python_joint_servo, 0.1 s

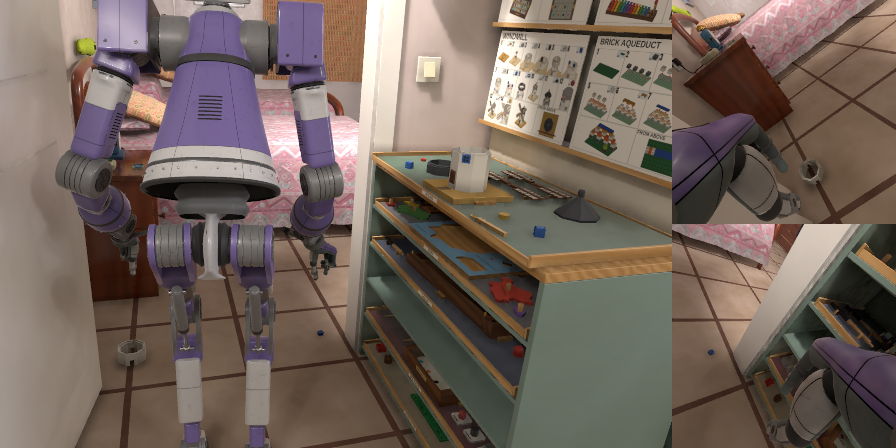R joints 15 12 -11 67 -39 -38 88, 322 -295 472, 0 0 -100, 71 -71 0, 20, tips 15 23 124, 15 72 126, 6 43 74, -10 40 66. L joints 7 20 -9 77 -7 -19 35, 314 283 498, 1 0 -100, -99 -14 -1, 16, tips 15 -25 125, 15 -69 125, 7 -43 74, -10 -41 66. Torso joints 409. Base. Camera -1262 -104 1235, 93 -14 -35, -12 -99 5
right.servo_j([0.258, 0.202, -0.187, 1.169, -0.680, -0.665, 1.536])
right.gripper.move(0.020)
right.move_thumb(0.015, 0.023, 0.124)
right.move_index(0.015, 0.072, 0.126)
right.move_middle(0.006, 0.043, 0.074)
right.move_ring(-0.010, 0.040, 0.066)
left.servo_j([0.122, 0.341, -0.160, 1.344, -0.123, -0.327, 0.605])
left.gripper.move(0.016)
left.move_thumb(0.015, -0.025, 0.125)
left.move_index(0.015, -0.069, 0.125)
left.move_middle(0.007, -0.043, 0.074)
left.move_ring(-0.010, -0.041, 0.066)
torso.move(0.409)
base.move(0.000, 0.000, 0.000)

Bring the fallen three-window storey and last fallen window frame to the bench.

right.servo_j([0.265, 0.202, -0.188, 1.160, -0.677, -0.663, 1.534])
right.gripper.move(0.019)
right.move_index(0.015, 0.071, 0.126)
right.move_middle(0.006, 0.044, 0.074)
left.servo_j([0.129, 0.342, -0.163, 1.338, -0.121, -0.331, 0.604])
base.move(0.009, -0.002, 0.006)
